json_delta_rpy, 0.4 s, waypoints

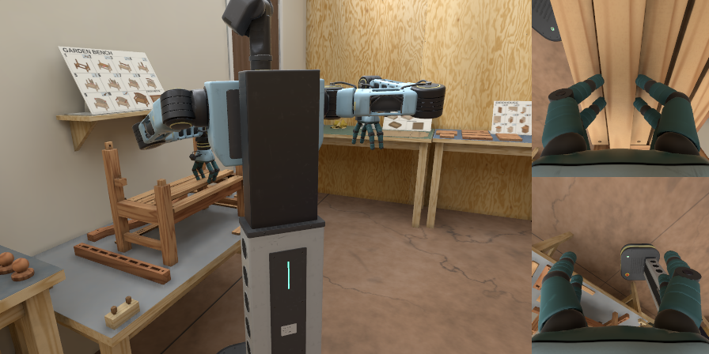R 218 -470 410, 0 0 -100, -100 0 0, 112, tips 19 -66 131, 19 66 131, -19 66 131, -19 -66 131. L 533 128 245, 0 0 -100, 70 71 0, 38, tips 19 26 130, 19 -28 131, -19 -28 131, -19 27 131. Base. Camera -915 273 648, 92 -27 -27, -28 -96 -3

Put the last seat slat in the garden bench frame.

{"right": {"position": {"x": 0.2, "y": 0.7, "z": 0.3}, "rotation": {"roll": -0.2, "pitch": 0.0, "yaw": -0.1}, "thumb": {"thumb_x": 0.0, "thumb_y": 0.1, "thumb_z": 0.0}, "index": {"index_x": 0.0, "index_y": -0.1, "index_z": 0.0}, "middle": {"middle_x": 0.0, "middle_y": -0.1, "middle_z": 0.0}, "ring": {"ring_x": 0.0, "ring_y": 0.2, "ring_z": 0.1}}, "left": {"position": {"x": 0.0, "y": 0.0, "z": -4.0}, "rotation": {"roll": 0.0, "pitch": -0.1, "yaw": -0.3}, "grip": 0.21, "thumb": {"thumb_x": -0.7, "thumb_y": -24.8, "thumb_z": -9.0}, "index": {"index_x": 0.0, "index_y": 38.4, "index_z": -17.7}, "middle": {"middle_x": 0.0, "middle_y": 38.3, "middle_z": -17.7}, "ring": {"ring_x": 0.0, "ring_y": -37.0, "ring_z": -17.4}}, "base": {"forward": 0.2, "left": -0.1, "turn_left": 0.0}}
